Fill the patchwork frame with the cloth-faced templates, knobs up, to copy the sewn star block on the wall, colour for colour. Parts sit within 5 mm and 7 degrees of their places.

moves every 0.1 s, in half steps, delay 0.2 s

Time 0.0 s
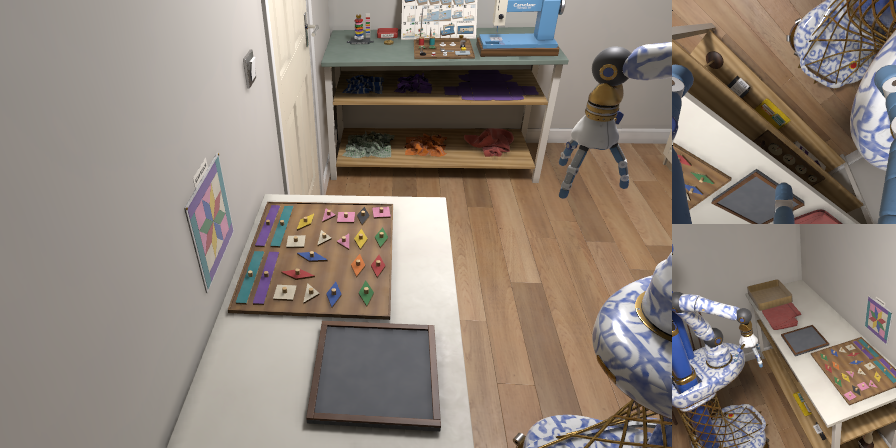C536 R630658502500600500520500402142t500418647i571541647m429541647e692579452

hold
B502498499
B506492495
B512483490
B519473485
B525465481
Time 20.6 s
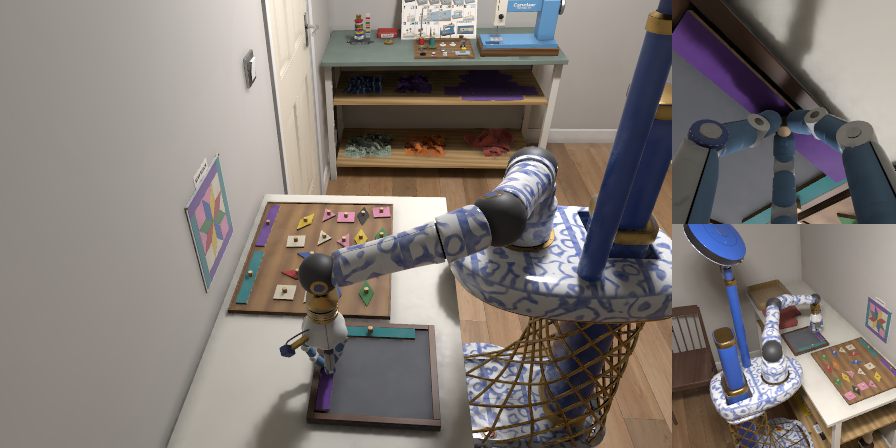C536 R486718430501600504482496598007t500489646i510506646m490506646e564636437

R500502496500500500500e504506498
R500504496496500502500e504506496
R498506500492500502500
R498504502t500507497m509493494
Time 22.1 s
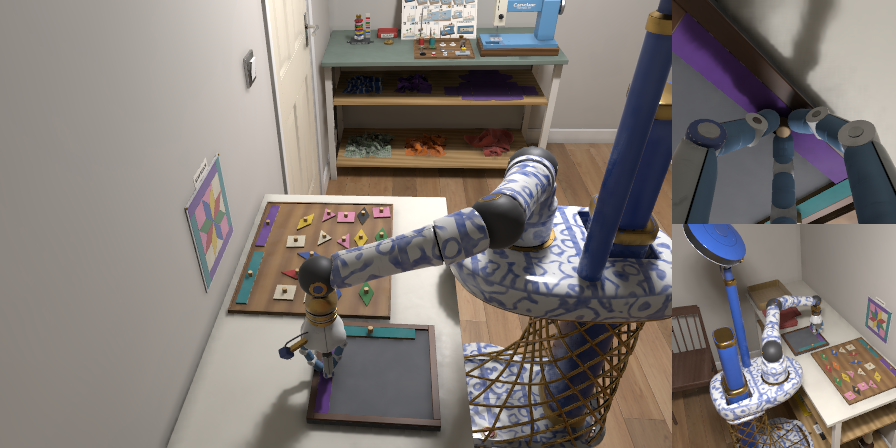C536 R485720429500600500482500598011t500487646i511507646m487507646e563637437

R500472502500498500500i502501500m499501500
R498468504500496500500
R490472512500486498500i502501500
R485478523500474498500
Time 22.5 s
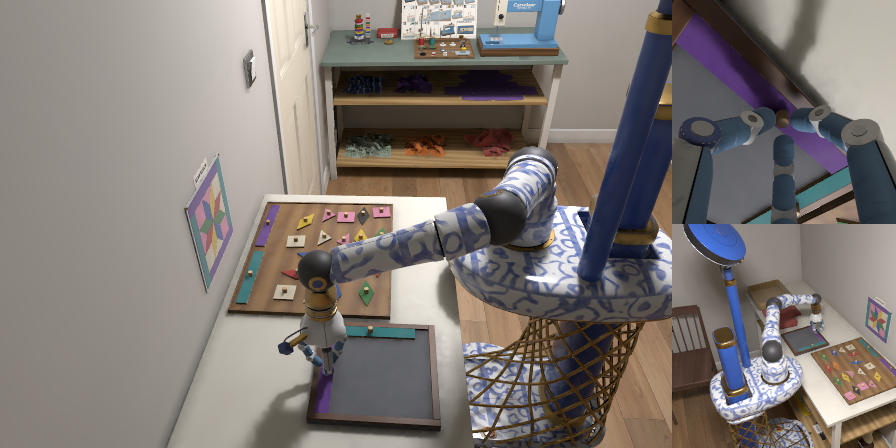C536 R485715429500600500480500598017t500484646i513508646m486508646e564634438

R475484535500458498500t500499501
R470490547500444498500e469494521
R464496555500436498500
R462500558502432498500
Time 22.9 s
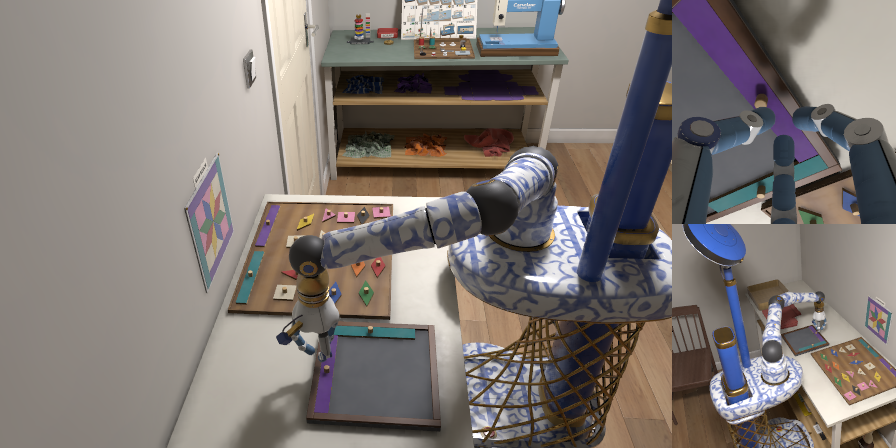C536 R480712437501600500453500588018t500483647i515508646m486508646e559631442

R462500558502432498500
R462498558502432498500
R462498558502430498500e461502532
R462500558502430498500e463506532
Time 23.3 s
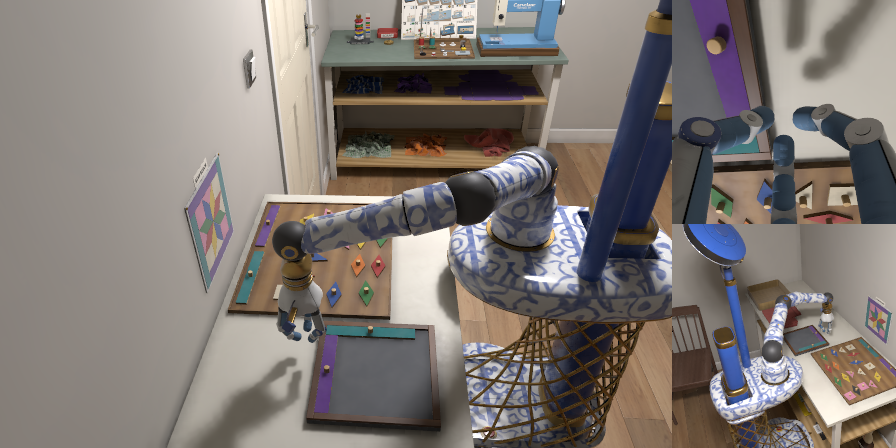C536 R473712447502600502420501560018t500482647i515508646m486508646e552630447

R462500560502430498500e461504536
R462500560502430498500e465502537
R464498557502430500500e467500535
R464500557502432500500e469502535
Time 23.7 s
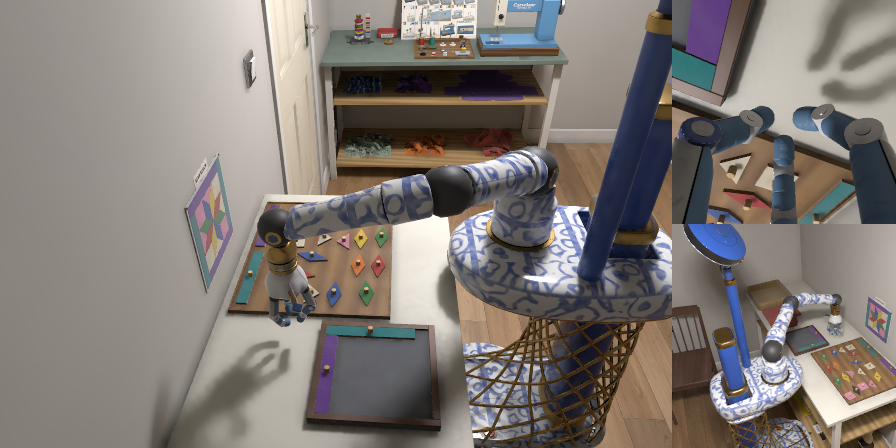C536 R465712460502600504401502513018t500482647i515508646m486508646e544631454

R462500558502432500500
R462500560504430500500
R462498558504430500500
R464498557502432502500
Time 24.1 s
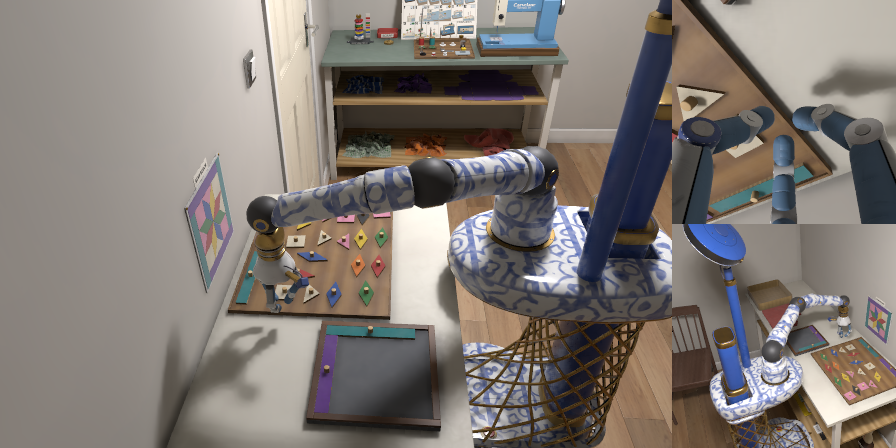C536 R458712472500600506407502464018t500482647i515508646m486508646e537631462

R462500558502432502500
R464500557502430502500e474506541
R462500558502430502500e476510543
R464500559502430502500
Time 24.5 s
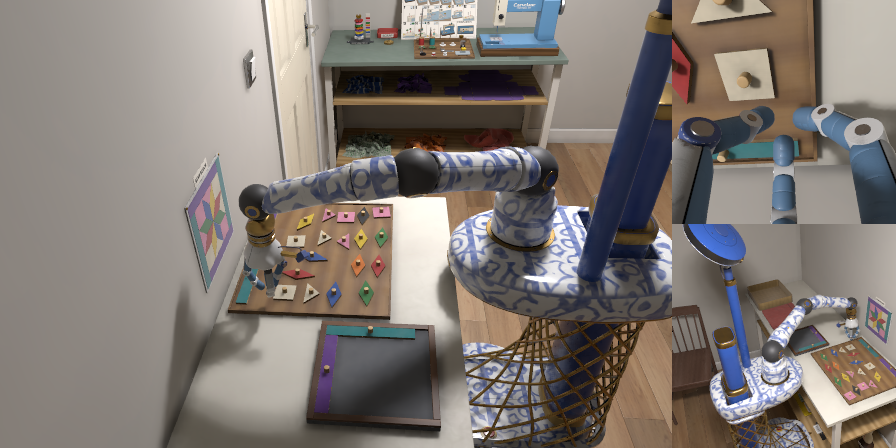C536 R449712486496600507441503419018t500482647i515508646m486508646e530632474

R464498559502430502500
R464498557502432502500
R466502553502438502500
R470506547500444502500
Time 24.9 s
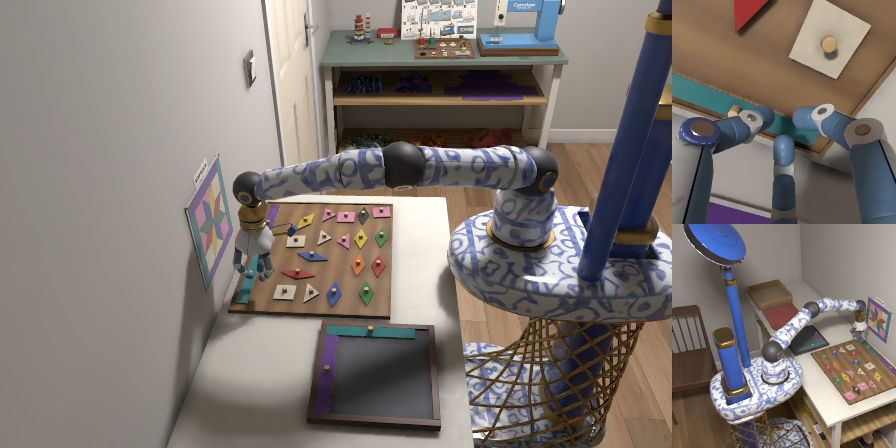C536 R442711497492600505482504402018t500482647i515508646m486508646e526633482

R477506537500456502500
R483506527500468502500
R489506516500480502500
R492504512500488502500
